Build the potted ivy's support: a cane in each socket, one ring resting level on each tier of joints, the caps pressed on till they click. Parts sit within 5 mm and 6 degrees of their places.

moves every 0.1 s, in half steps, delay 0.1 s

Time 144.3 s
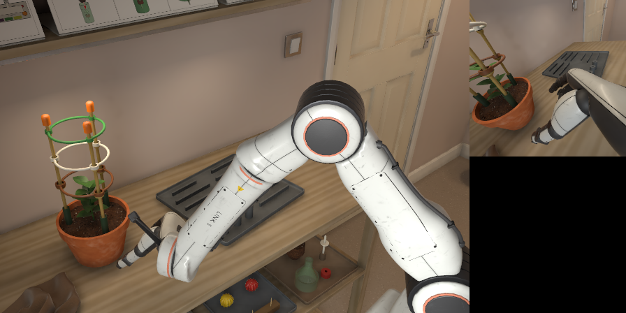C531 R441697476432566533544501590085t520495677i520639678m509563597r486560585l469557577e532577408

R541462473m500499507
R525476483r500501504l501499506
R513490495m500500502r500500503l501500502
R506496499l501500501
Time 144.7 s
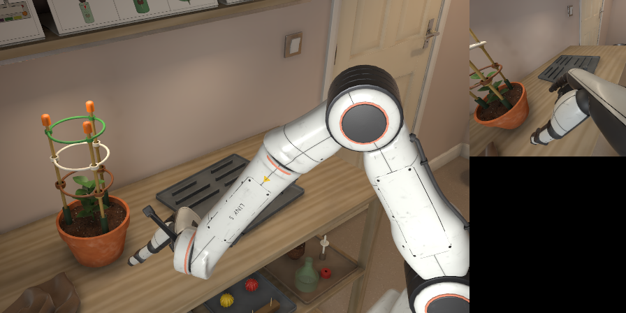C531 R448690470433566533544501590085t521494677i521639678m509562604r486558592l470556584e542570404

Rm500500501
hold
hold
hold
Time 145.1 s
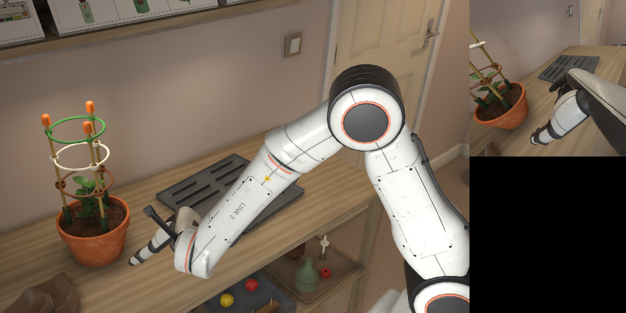C531 R448690470433567532544501590085t521494677i521639678m509562605r486558594l470556584e543570404

hold
hold
hold
hold
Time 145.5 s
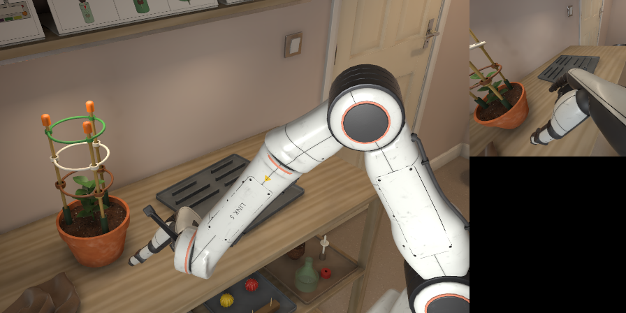C531 R448690470433567532544501590085t521494677i521639678m509562605r486558594l470556584e543570404

done
